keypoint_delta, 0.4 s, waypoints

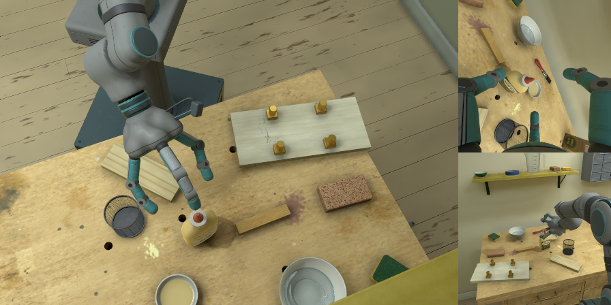R -70 808 271, 45 56 -69, -57 -41 -71, 128, tips 0 -74 179, 64 37 179, -64 37 179. Camera 1003, 2 91 41, 100 -2 0

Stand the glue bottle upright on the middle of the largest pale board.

R529571457503502509504499498t500500500i500500500m500500500
